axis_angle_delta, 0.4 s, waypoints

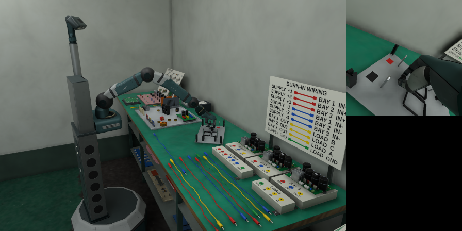R 714 -311 833, 13 10 -99, 78 -62 4, 0, tips 16 42 122, 15 66 127, 7 45 63. Base. Camera -326 -1684 1527, 45 83 -33, 88 -48 -3

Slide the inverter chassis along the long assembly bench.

position: -4.9 1.3 0.0; rotation: -0.44 0.51 0.74 7.2; thumb: 0.2 1.7 -0.8; index: 0.6 -3.3 -1.4; middle: 0.0 0.0 0.0
base: 0.0 0.0 0.0
